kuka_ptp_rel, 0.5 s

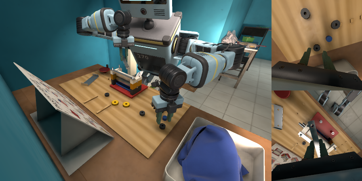R joints 142 19 -78 109 -69 100 -131, 404 -30 206, 1 0 -100, -70 71 0, 17. L joints 137 45 -104 83 -81 85 84, 602 312 63, 0 0 -100, -74 67 0, 39. Torso joints 266. Base. Camera 1002 401 470, -72 -42 -55, -51 86 2

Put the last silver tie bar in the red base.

R: PTP_REL {A1 -4.54, A2 -0.15, A3 1.69, A4 3.41, A5 -3.03, A6 0.36, A7 -25.65}
R: GRIP(0.0)
